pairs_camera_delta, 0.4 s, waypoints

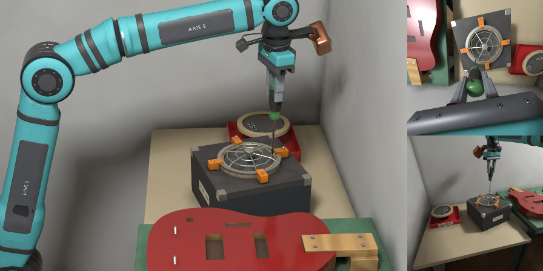R 175 -103 1670, 2 88 47, -34 -44 83, 31. Base. Camera 1814, -2 -88 -47

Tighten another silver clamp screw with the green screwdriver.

position x=+14 y=-14 z=+22 rotation rx=-0.9 ry=-53.2 rz=-28.3 grip=-8 | base forward=+0 left=+0 turn_left=+0.0
